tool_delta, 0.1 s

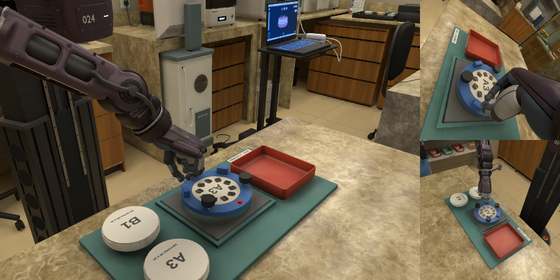R -46 340 520, -1 100 0, 96 1 27, 0, tips 14 33 101, 14 46 101, 5 37 62, -8 34 55, -18 33 49. Base. Camera 427, 0 45 89, 100 0 0

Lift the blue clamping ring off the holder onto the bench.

R500500500500500500513t499489503i498511503m500500501r500500501l500500501 B500500500
